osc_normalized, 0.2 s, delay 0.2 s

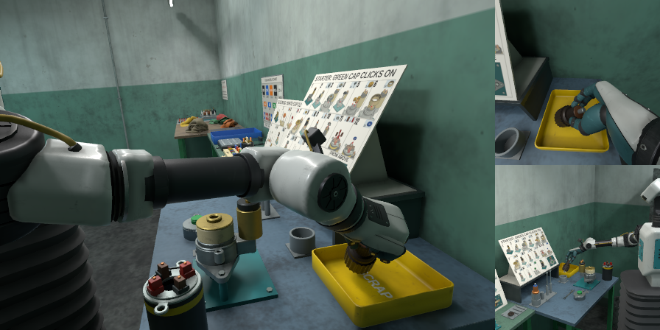R 485 -593 95, 40 43 -81, 73 -68 0, 19, tips 14 30 124, 24 63 125, 6 65 125, -11 43 56, -22 41 51. Base. Camera 56 -832 361, 60 75 -25, 77 -64 -7

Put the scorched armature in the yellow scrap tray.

[-0.040, -0.038, -0.065, 0.129, -0.112, -0.014, 0.91, 0.000, 0.000, 0.000, 0.000, 0.000, 0.000, 0.000, 0.000, 0.000, 0.000, 0.000, 0.000, 0.000, 0.000, 0.000, 0.000, 0.000, 0.000]
